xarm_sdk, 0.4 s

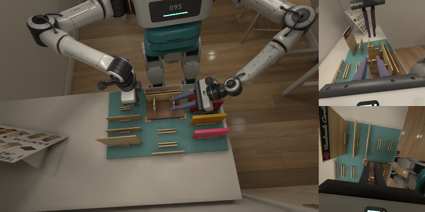R 430 -218 160, 0 0 -100, -100 6 0, 15. L 455 -56 134, -5 -88 -47, -100 6 -1, 33. Base. Camera 761 -97 888, -38 -3 -93, 12 99 -8
right.set_servo_cartesian([429.7, -218.2, 160.2, -179.9, 0.3, -93.3])
right.set_gripper_position(102)
left.set_servo_cartesian([455.2, -55.9, 134.0, -178.9, -62.2, -94.4])
left.set_gripper_position(218)
base.move(0.0, 0.0, 0.0)

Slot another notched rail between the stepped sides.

right.set_servo_cartesian([456.1, -298.5, 127.0, -180.1, -0.1, -93.3])
right.set_gripper_position(113)
left.set_servo_cartesian([455.3, -55.9, 133.9, -178.8, -62.2, -94.5])
left.set_gripper_position(0)
base.move(-0.1, 0.0, 0.0)
